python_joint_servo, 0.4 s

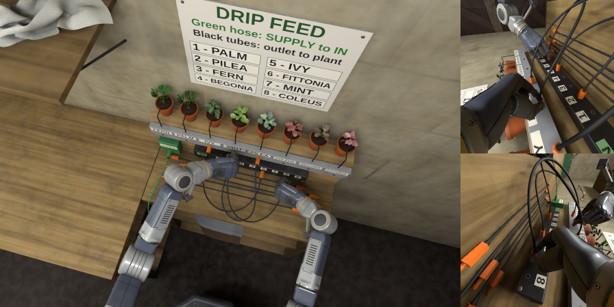R joints 16 52 -15 46 66 -63 -131, 733 -164 847, 81 10 -58, -13 99 0, 0, tips 18 37 124, 16 58 125, 7 45 63, -10 43 56, -22 42 51. L joints 5 60 -21 56 54 -60 -103, 736 40 958, 81 -7 -58, 9 100 0, 0, tips 17 -38 124, 16 -58 126, 7 -45 63, -10 -43 56, -22 -42 51. Torso joints 498. Base. Camera 345 -47 1985, 36 9 -93, 25 -97 1
right.servo_j([0.276, 0.915, -0.269, 0.808, 1.155, -1.107, -2.293])
right.gripper.move(0.000)
right.move_thumb(0.018, 0.037, 0.124)
right.move_index(0.016, 0.058, 0.125)
right.move_middle(0.007, 0.045, 0.063)
right.move_ring(-0.010, 0.043, 0.056)
right.move_little(-0.022, 0.042, 0.051)
left.servo_j([0.087, 1.048, -0.367, 0.984, 0.948, -1.053, -1.790])
left.gripper.move(0.000)
left.move_thumb(0.017, -0.038, 0.124)
left.move_index(0.016, -0.058, 0.126)
left.move_middle(0.007, -0.045, 0.063)
left.move_ring(-0.010, -0.043, 0.056)
left.move_little(-0.022, -0.042, 0.051)
torso.move(0.498)
base.move(0.000, 0.000, 0.000)

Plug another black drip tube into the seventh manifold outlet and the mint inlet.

right.servo_j([0.261, 0.953, -0.259, 0.732, 1.169, -1.082, -2.333])
right.move_thumb(0.021, 0.074, 0.104)
right.move_index(0.024, 0.021, 0.102)
right.move_ring(-0.010, 0.043, 0.055)
right.move_little(-0.022, 0.042, 0.052)
left.servo_j([0.077, 1.077, -0.358, 0.913, 0.963, -1.025, -1.829])
left.move_thumb(0.021, -0.075, 0.102)
left.move_index(0.024, -0.018, 0.101)
left.move_middle(0.007, -0.045, 0.062)
